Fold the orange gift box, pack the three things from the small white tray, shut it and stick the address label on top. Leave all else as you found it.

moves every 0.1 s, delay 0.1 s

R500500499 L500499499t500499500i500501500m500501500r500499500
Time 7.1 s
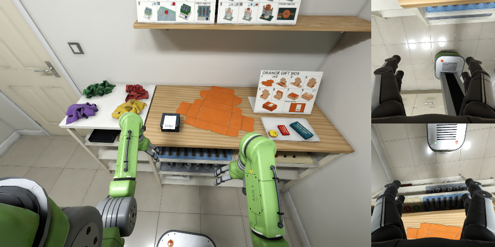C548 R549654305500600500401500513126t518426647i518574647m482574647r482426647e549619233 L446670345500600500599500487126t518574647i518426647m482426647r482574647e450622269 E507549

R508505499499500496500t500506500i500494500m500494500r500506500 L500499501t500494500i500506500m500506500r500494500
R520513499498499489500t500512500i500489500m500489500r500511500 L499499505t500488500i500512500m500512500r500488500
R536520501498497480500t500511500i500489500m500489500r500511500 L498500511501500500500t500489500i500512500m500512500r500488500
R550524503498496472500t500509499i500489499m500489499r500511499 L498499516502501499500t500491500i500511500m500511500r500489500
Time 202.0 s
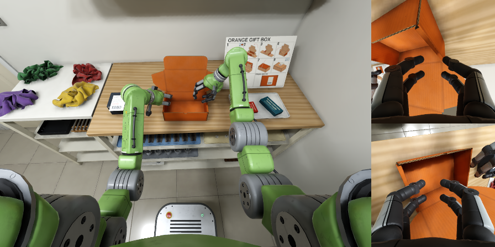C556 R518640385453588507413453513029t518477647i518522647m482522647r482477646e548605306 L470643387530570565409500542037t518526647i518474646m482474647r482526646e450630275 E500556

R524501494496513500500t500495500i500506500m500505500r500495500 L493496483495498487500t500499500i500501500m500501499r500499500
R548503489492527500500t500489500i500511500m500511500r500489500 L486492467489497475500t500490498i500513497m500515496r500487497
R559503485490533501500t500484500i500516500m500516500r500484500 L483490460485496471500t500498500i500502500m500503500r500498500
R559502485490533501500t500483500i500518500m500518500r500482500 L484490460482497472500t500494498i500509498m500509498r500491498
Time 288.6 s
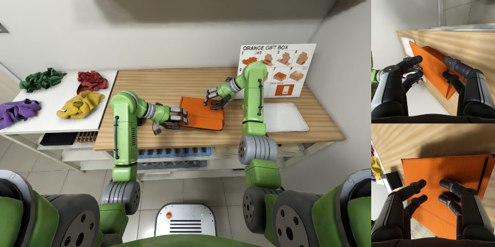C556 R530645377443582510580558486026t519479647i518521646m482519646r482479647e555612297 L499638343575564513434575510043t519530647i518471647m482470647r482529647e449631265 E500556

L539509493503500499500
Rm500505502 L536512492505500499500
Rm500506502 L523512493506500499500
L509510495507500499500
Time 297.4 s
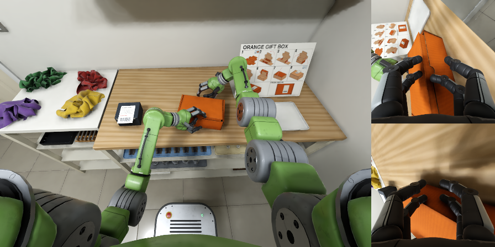C555 R523657404443582509581558489026t519479647i518521646m482522647r482479647e553594323 L516651356576555535468578447044t518530647i518470646m482470647r482502634e452636262 E500556

Lr500560512
Rm500499500 L499516502m500507499r500563510
L499511501r500565509
L499505501m500505499
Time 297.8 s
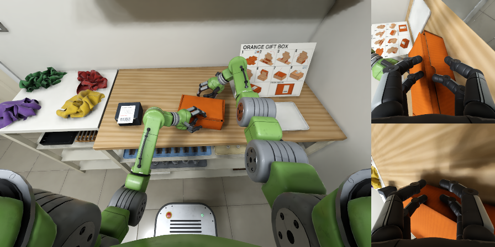C556 R523657403443582508581558489026t519479647i518521646m482521646r482479647e554594323 L516653355575556534467577445044t518530647i518470646m482473646r482537647e452636261 E500556

L501488501m500503500r500509501
L500482497499500499500m500498500r500475501
L502484495495495497500m500495501r500469502
Rm500501500 L504488495491489495500m500495501r500479500
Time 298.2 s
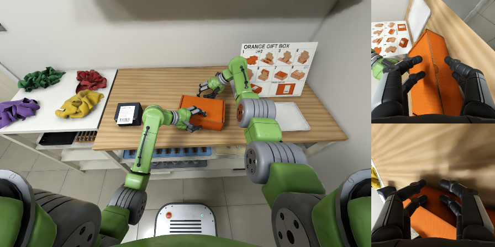C556 R523657402443582508581558489026t519479647i518521646m482521646r482479647e553594320 L517648354576556534470575441044t518530647i518470646m482474646r482540647e453635260 E500556

L505492497489486494500m500496501
L505495498489487495500r500495499
L503505499493492497500
L501515499r500499500
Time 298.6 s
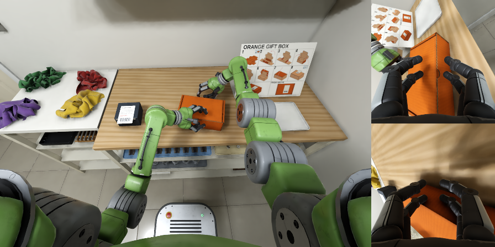C556 R523657402443582508581558489026t519479647i518521646m482522646r482479647e553594321 L518646354573556539486567427044t518530647i518470646m482471647r482530646e453634259 E500556

L499516499
L499511498
L499508498
L500507498
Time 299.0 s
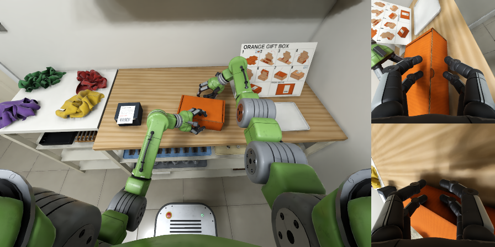C556 R523657402443582508581558489026t519479647i518521646m482522646r482479647e554594321 L518652354573556539487568427044t518530647i518470646m482471647r482530647e453636257 E500556

L500505498
hold
hold
Lm500502500
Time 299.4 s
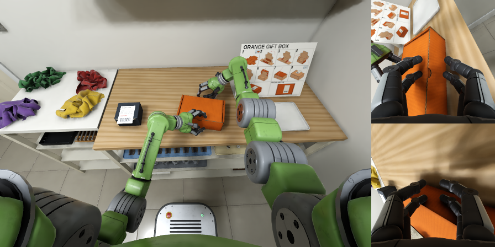C556 R523657403443582508581558489026t519479647i518521646m482522646r482479647e554594321 L518653354573556539487568428044t518530647i518470646m482469647r482530647e452636257 E500556

hold
Lm500503500
R502497498501500500500 L499496499t500496500i500502500m500501500r500497500
R514485500503499500500 L498479498t500494500i500505500r500495500
R526472500507497501500e514503494 L497462498t500494500r500495500
R534465494513490502500e519509490 L496466500504504503500t500495500i500505500m500499500r500495500
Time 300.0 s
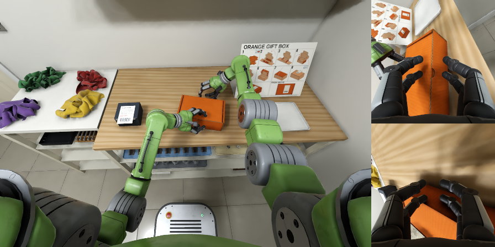C556 R529651403442581511581558494026t519479647i518521646m482522646r482479647e557595319 L518646353573556539487568428035t518525647i518474646m482470647r482526647e453634257 E500556

R536467486517483502500 L496480503509508506500i500505500r500495500
R537467483519480502500 L496490506511511507500t500497499i500503499m500505499r500496499
R535469483520479501500 L496494508512512508500t500492497i500509497m500513497r500490497
R531476482523476500500 L496495508513512508500t500499500i500501500m500505500r500499500
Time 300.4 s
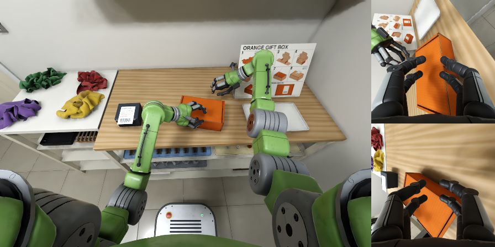C556 R546637397437575518576555536026t519479647i518521646m482522646r482479647e565601312 L516640356573558537468576444021t518518645i518481645m482476645r482519645e453633263 E500556

R527484479526473500500 L496496508513512508500m500504501
R524492476529471499500 L496496508512512508500i500497502m500501502
R522496475531470498500 L496495508513512508500
R521497474532470497500 L496495507513512508500t500501500m500502500
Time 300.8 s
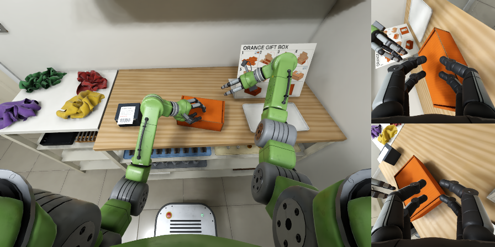C556 R555634389431570521556531577026t519479647i518521646m482522646r482479647e571607305 L514639360573559535452580463026t518520647i518479646m482478647r482521646e454632268 E500556

R521497474533472497500 L496496507512512508500
R521497475534472496500 L495496508512513508500
R519498477532475496500 L491495508513512506500
R512499485520484497500 L472496505515507498500
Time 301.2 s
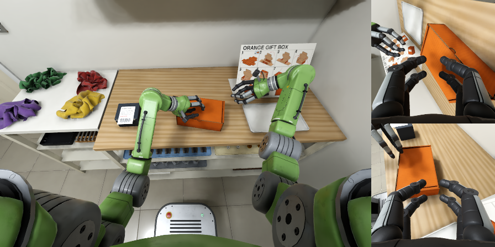C556 R564633379427563526522486596026t519479647i518521646m482522646r482479647e575614297 L512638363572561533439579488027t518521647i518478647m482478647r482521646e454631273 E500556

R503500494507493499500 L450497502516502488500
R498499498 L437498498516499483500
L436499495515497483500
L438500491513495483500
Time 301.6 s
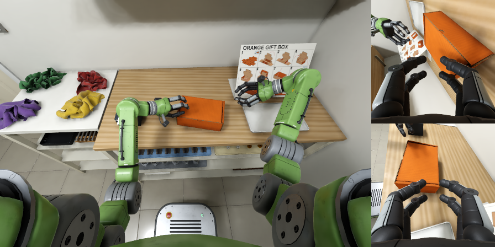C556 R565633378426562525516479597026t519479647i518521646m482522646r482479647e576614296 L490636364582537544456589508027t518521647i518479647m482479647r482521646e447636263 E500556

L440501487511493484500
L441503483508491485500
L443505479504489485500
L445508474500487486500
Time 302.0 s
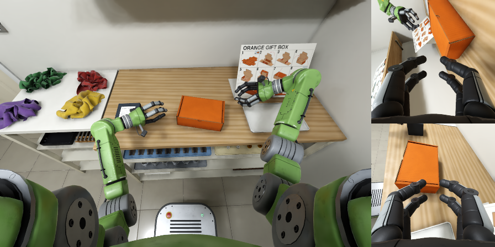C556 R565633378425562525516480597026t519479647i518521646m482522646r482479647e576614296 L462637357580511559477596514027t518521647i518479647m482479647r482521646e445640252 E500556

L446510470497486488500
L448513469493484489500
L450516469490482490500
R500499499 L451520474489479492500
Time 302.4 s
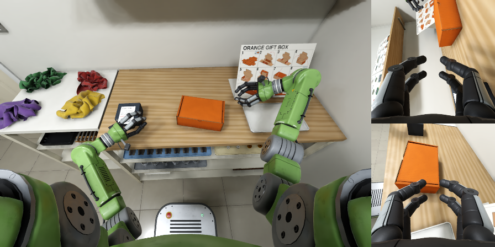C556 R565633378426562525516480597026t519479647i518521646m482522646r482479647e576614296 L442642346568507573487599502027t518521647i518479647m482479647r482521646e451641242 E500556

L450522482489477494500
L449524495490476498500
L452523505493477501500
L468515506496485501500
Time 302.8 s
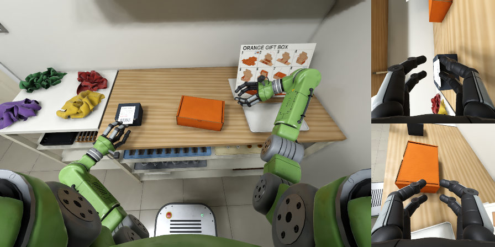C556 R565633378425562525516480597026t519479647i518521646m482522646r482479647e576614297 L421651344541515590493599486027t518521647i518479647m482479647r482521646e455641240 E500556

L487506502498493501500
hold
hold
hold
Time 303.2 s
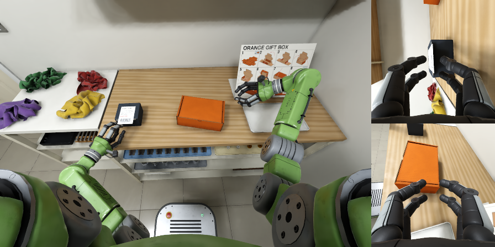C556 R565633378426562525516480597026t519479647i518521646m482522646r482479647e576614296 L418653345536517592493598484027t518521647i518479647m482479647r482521646e456641239 E500556

hold
L499500499
R499499500
hold
hold
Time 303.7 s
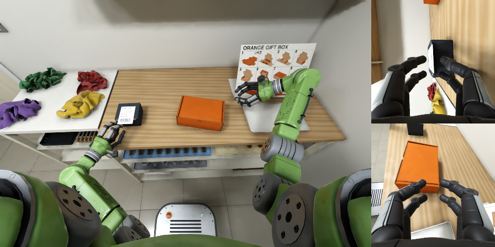C556 R565633378426562525516480597026t519479647i518521646m482522646r482479647e576614297 L418653345535517592493598484027t518521647i518479647m482479647r482521646e456641239 E500556

hold
Rt499505500i500495500m500495500r500505500 L504501509t500495500i500505500m500506500r500495500
Ri500490500m500490500 L508502520
Rt500505500i500494500r500505500 L510502524i500505500m500505500
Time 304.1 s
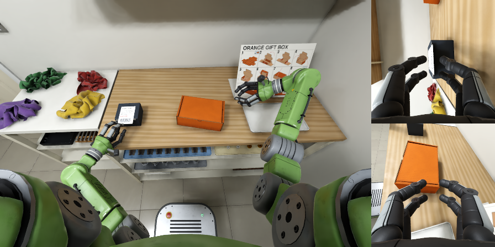C556 R565633378426562525516480597016t518483647i518515646m482516647r482483647e576614297 L420654350536517592493598484019t518517647i518482647m482483647r482517647e454642240 E500556

Rt500505500i500496500m500495500r500505500 L509501522t500492497i500512496m500512496r500488496
Rt500503500m500499500r500503500 L506501513t500499500i500501500m500501500r500499500
Rt500509496i500487495m500487495r500514495
Rt500502500i500498500m500498500r500502500 L500499499
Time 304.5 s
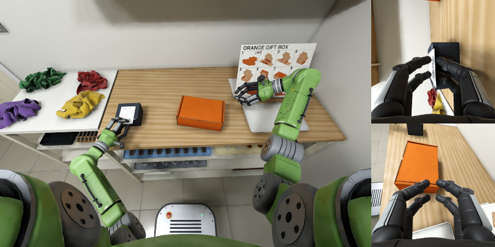C556 R565633378426562525516480597007t518488646i518512646m482511646r482488646e576614296 L422654355536517592493598484012t518514646i518486646m482487646r482514646e452642241 E500556

Rt500507497i500491496m500490496r500510496 Lt500499501i500501501m500502501r500499501
Rt500514494i500482491m500481490r500519490 Lt500495500i500504500m500505500r500496500
Rt500498501i500503502m500504501r500497501 Li500505500
Rm500506503 Lt500494500i500505500m500506500r500495500
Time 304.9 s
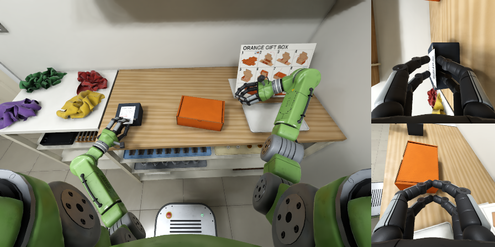C556 R565633378426562525516480597000t518493644i518505644m482505644r482494644e576614297 L422654355535517592493598484007t518511647i518488647m482489647r482512646e452642241 E500556

Rt500495502i500506503 Lt500495500i500505500m500505500r500496500
Lt500495500i500505500m500505500r500495500
Rr500499501 Lt500496500i500505500m500504500r500501500
Lt500493496i500510495m500511494r500489495
